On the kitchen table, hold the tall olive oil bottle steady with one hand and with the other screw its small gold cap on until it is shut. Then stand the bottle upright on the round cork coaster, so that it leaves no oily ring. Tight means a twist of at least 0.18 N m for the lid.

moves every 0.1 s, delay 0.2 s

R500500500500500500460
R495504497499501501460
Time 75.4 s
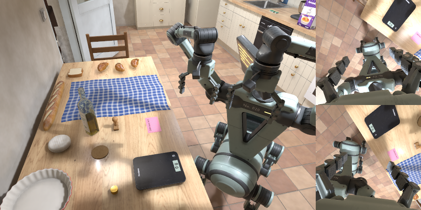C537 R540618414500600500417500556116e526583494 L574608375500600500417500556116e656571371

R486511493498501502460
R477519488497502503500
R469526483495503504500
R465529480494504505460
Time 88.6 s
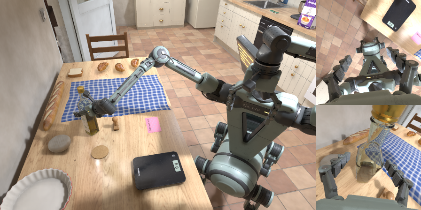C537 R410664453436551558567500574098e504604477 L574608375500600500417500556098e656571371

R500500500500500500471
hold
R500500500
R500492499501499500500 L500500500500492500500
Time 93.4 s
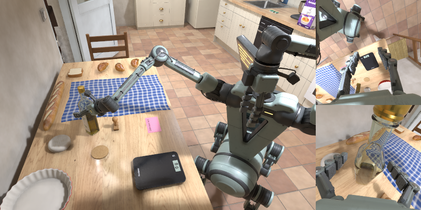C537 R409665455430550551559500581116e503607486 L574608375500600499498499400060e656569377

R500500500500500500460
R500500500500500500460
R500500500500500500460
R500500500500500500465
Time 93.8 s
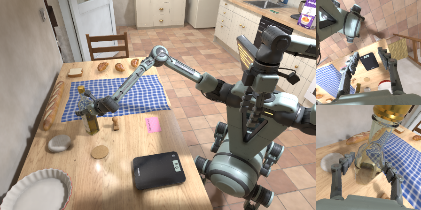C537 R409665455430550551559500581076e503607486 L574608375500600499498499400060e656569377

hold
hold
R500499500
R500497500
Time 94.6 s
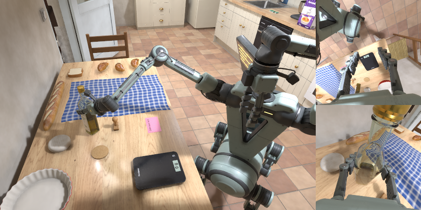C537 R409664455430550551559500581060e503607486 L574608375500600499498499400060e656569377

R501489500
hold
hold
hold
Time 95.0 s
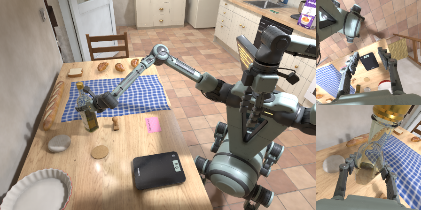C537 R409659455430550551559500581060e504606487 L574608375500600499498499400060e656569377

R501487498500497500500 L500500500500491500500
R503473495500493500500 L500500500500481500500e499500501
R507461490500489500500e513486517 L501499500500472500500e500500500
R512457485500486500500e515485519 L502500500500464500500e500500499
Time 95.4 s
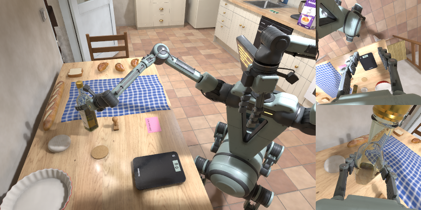C537 R409656454428550549556500583060e505605488 L574608375500600500508500400060e656568377

R518461476500484500500 L501500500500460500500e500500500
R524471469500483501500 L501500500500460500500e500500501
R529482464500483501500 L500500500500460500500e500501499
R532490461500484500500 L500500500500462500500
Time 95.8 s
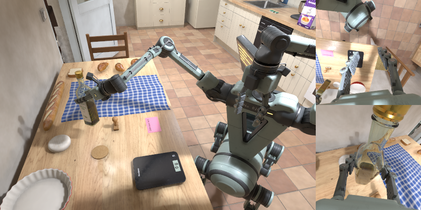C537 R415640446419550532536500593060e511600496 L574608375501600500559500419060e656568377

R533495459500484500500 L498500498500473500500
R534498459500484500500 L496500496499484500500e496500501
R534499458500484500500 L493500493499487500500e493503495
R534499458500485500500 L491500492500485501500e490505493
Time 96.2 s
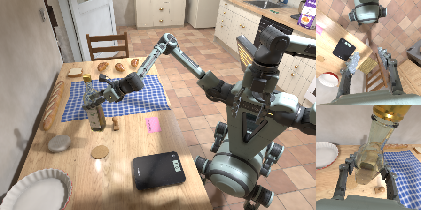C537 R429636429414550510512500599060e514597500 L573608375501600500590499456060e655568379

R534499459500485499500 L490501492500484501500
R535499459500484499500 L490501491500483500500
R535499459500484500500 L490500491500482500500
R535500460500484500500 L490500491500482500500
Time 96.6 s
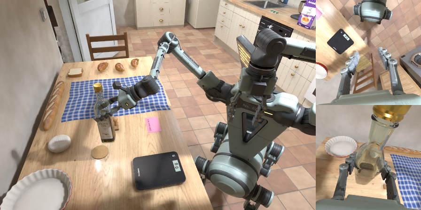C537 R444636410414550490488499599060e515595499 L569608371500600500598500478060e651570377

R537499461500484500500 L490500491500483501500
R538499463499484500500e503493492 L490501492500483501500
R540499464500484499500 L490500492500483500500e488505496
R542499466500484499500 L490500491499483500500e487506495
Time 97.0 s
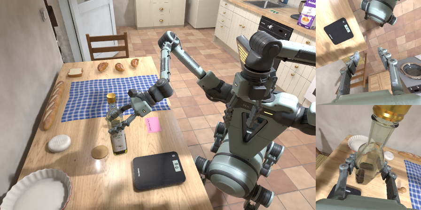C537 R460636393419550470465499594060e516593496 L564608367500600500600500505060e646570378

R543499468500484500500 L490501491499482500500e487505500
R544499470500484500500 L490500492500482500500e487504503
R545499472500484500500 L490500492500483500500
R545500473500484500500 L490501491500483501500
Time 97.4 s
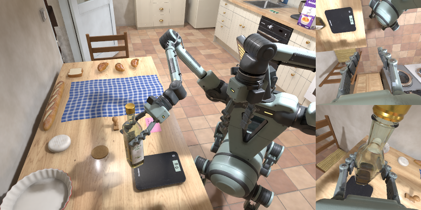C537 R479636378428550451443499582060e517590492 L560608363501600500595499532060e640572378

R546502474500483499500e495503491 L489501491500483501500
R547504474500483499500e489509490 L490500491499482500500e485509496
R546508476499483500500 L489501492499482500500
R545512478500482500500 L490502491500483500500
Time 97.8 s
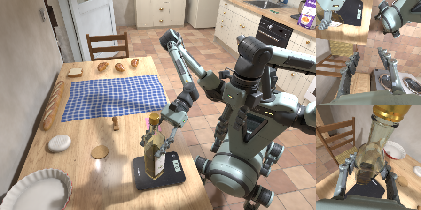C537 R499637366443550435424499565060e517588488 L555608359500600500582500557060e634575379

R545515480500481499500 L490503491500483500500
R543520482500482499500 L490505492500483500500
R542524484500482500500 L489507492500483500500e488511495
R542526486500482500500 L490507491500482501500e488511494
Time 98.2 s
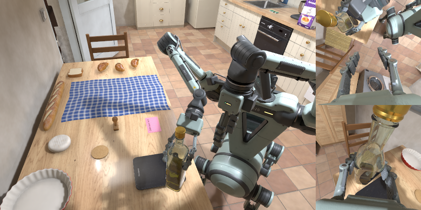C537 R519644356463550422410500543060e515590482 L550610355500600500564500577060e627579377

R539525487500483499500 L490507491499483500500e488510497
R535523489501484499500 L491506493499485500500e488510497
R526518492501487500500 L493504495500489500500e491509496
R518512494500492500500 L496503497500493500500e494507497
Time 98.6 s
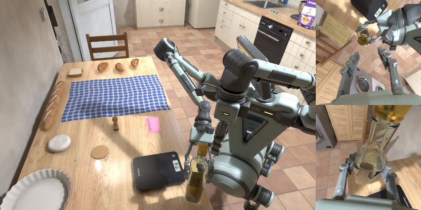C537 R537655349485550415402500517060e511594473 L545613351500600500542500591060e621584376

R508505497500496500500 L498501498e498503499
L500500500500499500500
hold
R500498501
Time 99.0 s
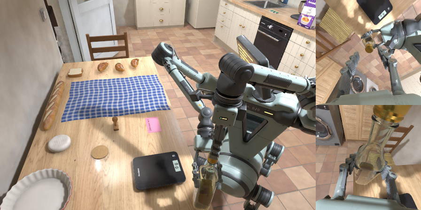C537 R544660347494550414400500506060e508597468 L544614350500600500533500594060e618587375

L500501500
L501507500
L501514501500500501500
L502518501
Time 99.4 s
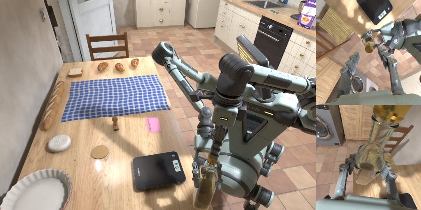C537 R544660347494550414400500507060e508597468 L544615350500600500533500595060e618587374

L502519501
L501517501
L501513501
L501507500
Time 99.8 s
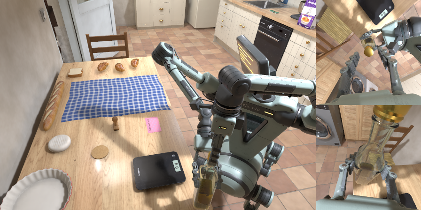C537 R544660347494550414400500507060e508597468 L544623350500600500533500595060e623584371

hold
hold
hold
L500499501500500500465
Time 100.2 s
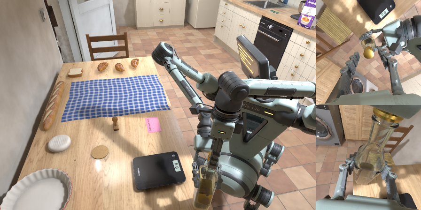C537 R544660347494550414400500507060e508597468 L544626350500600500533500595060e625584370

hold
hold
L501500500
hold
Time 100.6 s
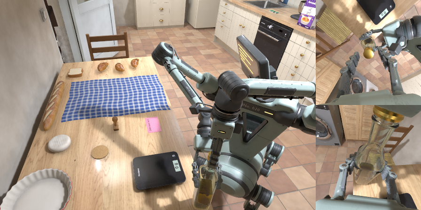C537 R544660347494550414400500507060e508597468 L544625350500600500533500595060e625584370

hold
hold
hold
hold
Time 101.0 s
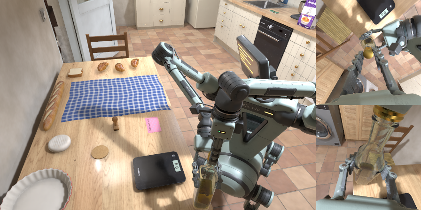C537 R544660347494550414400500507060e508597468 L544625350500600500533500595031e625584370

hold
L500500500499507500490
L500500500499520500500
L500500500500534500500
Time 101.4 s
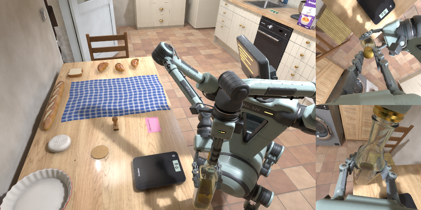C537 R544660347494550414400500507060e508597468 L544625350500600500534500594031e625584370

L500500500500546500500
L500500500499552500500
L500500500499554500500e501505493
L500500500500554500500
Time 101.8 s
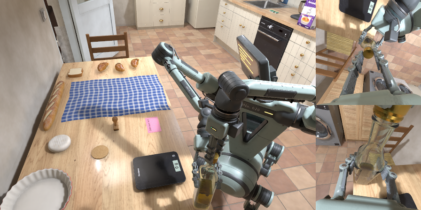C537 R544660347494550414400500507060e508597468 L544625350500600500580500560031e625586367

L500500500500554500500
L500500500500554500500
L501500500500554500500
L501500500499554500500e501504495
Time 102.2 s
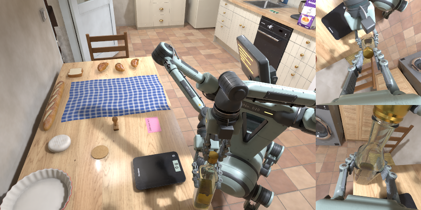C537 R544660347494550414400500507060e508597468 L544626350500600500598500482031e625589364

L501500500499555500500
L500500501499555500500
L500500500499554500500
L500500500499554500500
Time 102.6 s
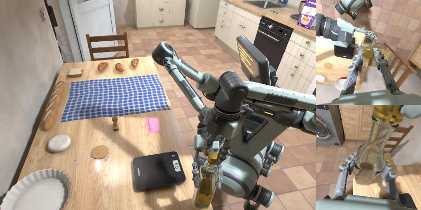C537 R544660347494550414400499507060e508597468 L544626350499600500552500415031e625591361

L501500500500554500500
L501500500499554500500e498504496
L500500500499554500500
L500500500499554500500
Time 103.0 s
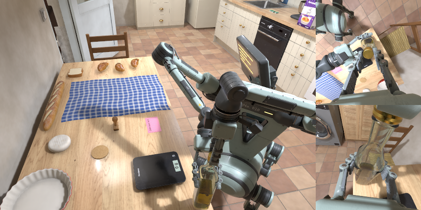C537 R544660347494550414400499507060e509597468 L544626350499600500472500404031e624595358

L500500500499554500500
L501500500499552500500e499501499
L500500500499549500500e501496502
L500499500499544500500
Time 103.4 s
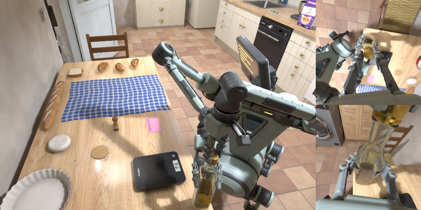C537 R544660347494550414400499507060e509597468 L544626350499600500410500456031e623597356

L500500500499540500500
L500500500499535500500e501500500
L501500500499531500500e502495503
L501499500499528500500
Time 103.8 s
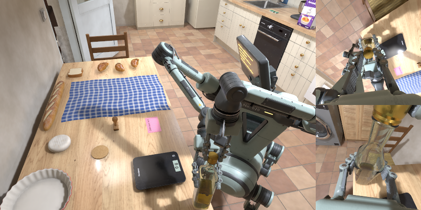C537 R544660347493551414400499507060e509596468 L544626350500600500402500519031e623597356

L500499500500524500500
R501499500500498499500 L500500500500521500500
R500499501500498499500 L500500501500519500500
L501500501500516500500
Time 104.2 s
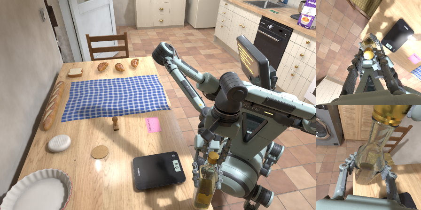C537 R544660347493550414400499508060e509596468 L544626350500600500416500554032e623597356

R499499500 L501500501500512500500
L501500501500508500500
hold
hold
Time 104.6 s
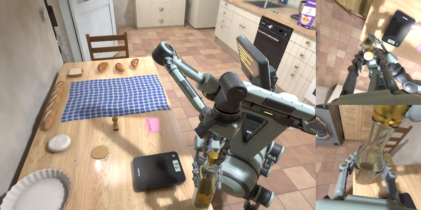C537 R544660347493550414400498507060e509596468 L544626350499600499429500570031e623598356

L500500500500500500500
hold
hold
L501499501
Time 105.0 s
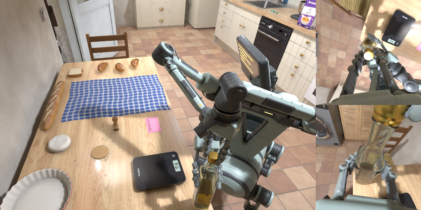C537 R544660347493550414400499507060e509596468 L544626350499600500429500571031e623598356

L500500500500500500500
L500500500
hold
hold
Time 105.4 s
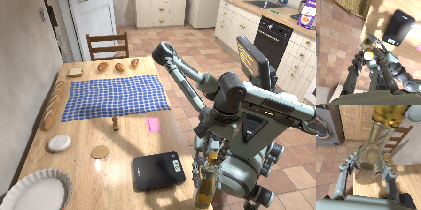C537 R544660347494550414400499507060e509596468 L544626350499600500429500570031e623598356

L501499501500500500533
hold
R500498501500500500500 L501498501500501500500
L502489501500503500500
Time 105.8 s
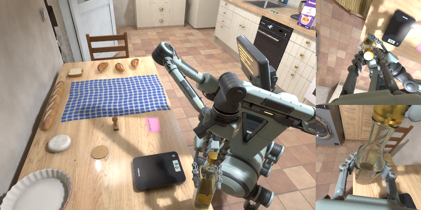C537 R544660347494550414400499506060e509596468 L544626350499600500429500570031e622598356

R501498501500501500500 L505479502
L517475505e514482507
R499498502500501500500 L531477506e533474501
R491494506500504500500 L540484507e544477493
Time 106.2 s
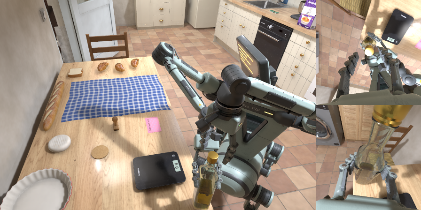C537 R544660347493550414400499507060e509596468 L546620350500600500431500572064e622596358

R480490512500509500500 L541493508e546481493
R468486518500513500500 L533497506e537487496
R460484523499515500500 L522497504
R455485525499516499500 L510499503
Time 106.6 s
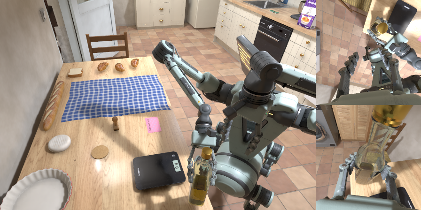C537 R537657351485551415401500517060e509596472 L562615353499600499431500572064e640586356

R453489526500516499500 L503500501
R452492527500516500500
R452495527500515500500
R452497528500514500500
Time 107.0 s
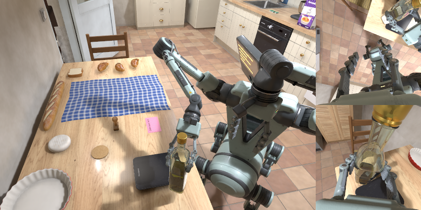C537 R518652362466550420408501539060e509597486 L566614354499600500431500572064e646585355

R452498528500513500500
R453499528500513500500e495523522
R453499528500514501500
R452499528500514501500
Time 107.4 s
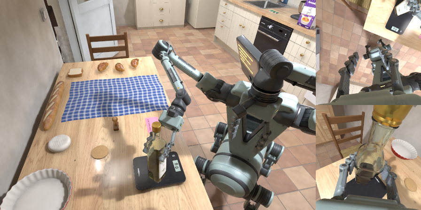C537 R496651374451551429418501557060e508605498 L566614354500600500431500572064e646585355

R452498528500513500500
R453498528500513500500
R453498528500514500500
R453498528500514500500
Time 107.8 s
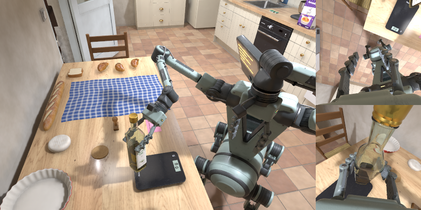C537 R475652386438550440431501572060e506615507 L566614354500600500431500572064e646584355

R453498528500513500500
R454498529500513501500
R454498529500514501500
R454498528500514500500
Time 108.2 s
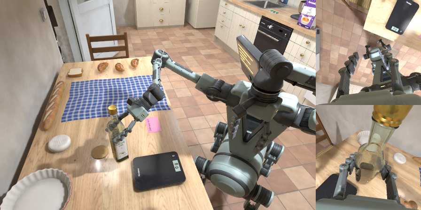C537 R454652399427551454446501584060e506623512 L566614354500600500431500572064e646584355

R455500527501513500500
R461507524501514501500
R469515520500515501500
R482517512500513500500
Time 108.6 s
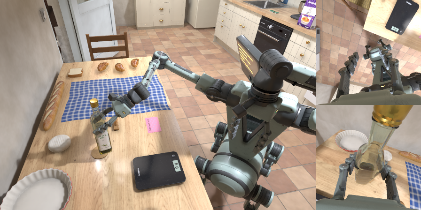C537 R434653411419551470465500594060e505625512 L566614354500600500431500572064e646584355

R492513506500509500500
R499505502
R501500500
hold
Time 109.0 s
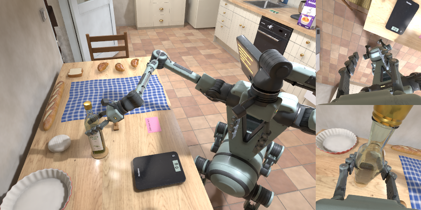C537 R426660416415550484481500598060e504621507 L566614354500600500431500572064e646584355

hold
hold
hold
hold
